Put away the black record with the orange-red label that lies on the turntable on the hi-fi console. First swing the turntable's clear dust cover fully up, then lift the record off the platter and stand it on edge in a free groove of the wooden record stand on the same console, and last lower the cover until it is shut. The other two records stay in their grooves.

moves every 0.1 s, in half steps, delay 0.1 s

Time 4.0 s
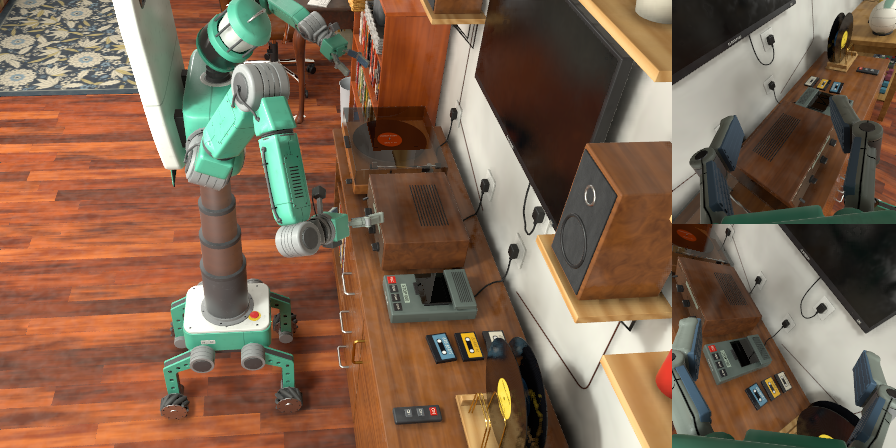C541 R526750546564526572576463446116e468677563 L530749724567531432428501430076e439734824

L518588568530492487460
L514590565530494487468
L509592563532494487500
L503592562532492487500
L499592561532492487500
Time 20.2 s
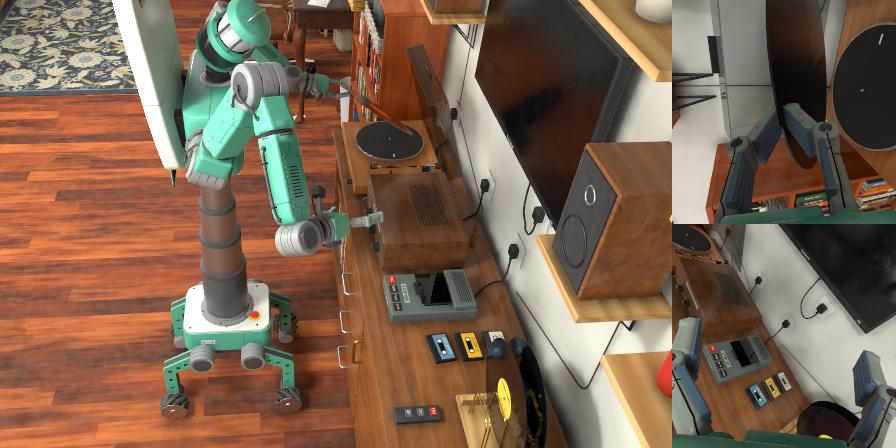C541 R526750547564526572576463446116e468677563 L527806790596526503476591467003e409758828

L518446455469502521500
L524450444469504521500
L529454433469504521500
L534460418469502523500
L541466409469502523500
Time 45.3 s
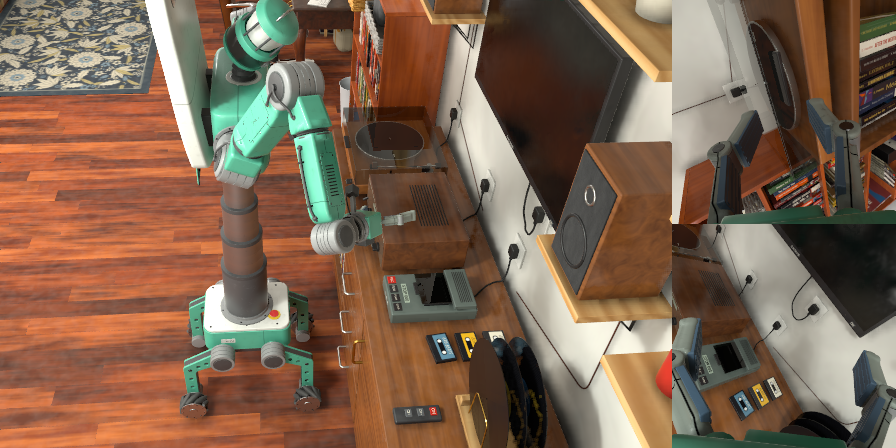C541 R544750549564526573576463447116e487677565 L503851786589544508456590496043e430762830

hold
hold
hold
hold
hold
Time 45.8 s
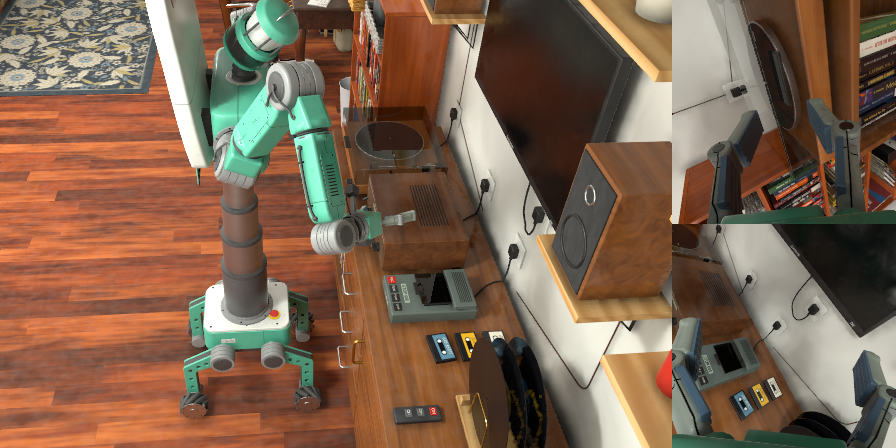C541 R544750549564526573576463447116e487677565 L503851786589544508456590496043e430762830

done
